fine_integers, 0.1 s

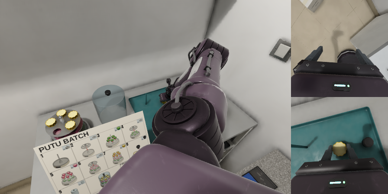R 243 -767 35, 33 -42 -85, -78 -62 0, 45. L 557 263 84, 10 0 -99, 0 -100 0, 110. Base. Head -66 45. Camera 87 -78 749, 28 -65 -71, -92 -40 0
24312,-76675,3485,25273,-12242,7260,4541,55696,26332,8419,-31367,-2,-1644,11000,0,0,0,-11567,7794

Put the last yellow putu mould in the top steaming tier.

24360,-76683,3645,25248,-12238,7281,4088,55664,26339,8420,-31368,-1,-1641,11000,4,7,1,-11557,7796
